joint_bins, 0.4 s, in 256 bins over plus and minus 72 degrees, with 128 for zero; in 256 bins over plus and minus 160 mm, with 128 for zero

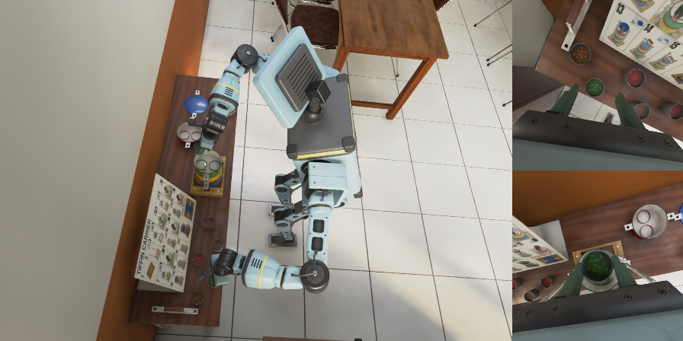R joints 133 6 -105 90 89 -75 -95, 531 29 254, 34 -2 -94, -2 -100 1, 50. L joints 110 91 -100 106 78 -64 -147, 428 550 125, 25 7 -97, 26 -97 0, 67. Torso joints 431. Base. Camera 383 841 1586, -7 -47 -88, -99 -4 10

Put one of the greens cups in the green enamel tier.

120 123 121 126 120 136 132 106 128 128 128 128 128 128 128 155 128 128 128 128
